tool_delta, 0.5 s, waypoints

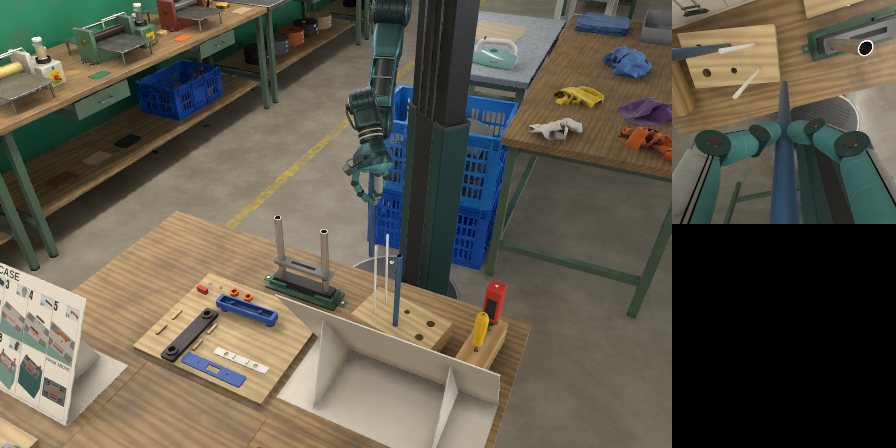R 80 783 1200, 0 100 -1, -29 1 96, 9, tips 0 -12 152, 11 6 153, -13 7 152. Base. Camera 1166, -1 59 81, 100 2 0

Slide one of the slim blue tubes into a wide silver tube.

R585556432499500522491t500509495i488493493m510493494 B500500500
